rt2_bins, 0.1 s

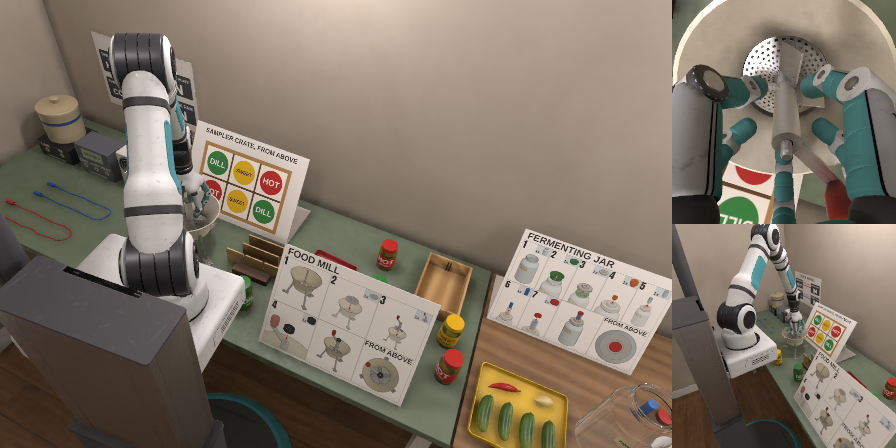R 488 252 944, 0 0 -100, 45 90 0, 54, tips 0 -35 147, 34 -11 147, 21 28 147, -20 28 147, -33 -11 147. Base. Camera -347 -399 1924, 69 16 -71, 32 -94 10

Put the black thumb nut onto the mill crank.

0 128 128 140 128 128 128 163 128 126 128 129 128 128 130 130 128 127 129 128 125 127 128 128 128 128
